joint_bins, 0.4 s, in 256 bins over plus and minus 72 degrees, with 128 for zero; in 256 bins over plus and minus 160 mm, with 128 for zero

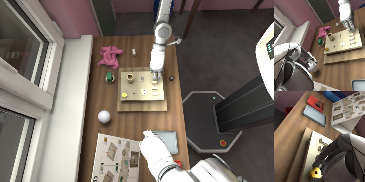R joints 81 56 -126 108 -31 1 102, 485 -128 85, -1 -1 -100, 23 97 -1, 16, tips 16 34 134, 26 67 135, 6 64 135, -12 46 60. L joints 117 82 -135 130 104 -15 -10, 532 268 288, 0 0 -100, -50 86 0, 74, tips 9 10 133, 16 -112 134, 6 -47 80, -11 -43 71. Torso joints 801. Base. Camera 578 290 871, 2 -37 -93, -100 0 -3

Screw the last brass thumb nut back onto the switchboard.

118 124 132 159 178 40 144 1 128 129 127 128 128 128 129 129 128 128 128 128 128 128 128 128 128 128 128 182 128 128 128 128 128 128 128 128 128 128 128 128 128 128 128 128
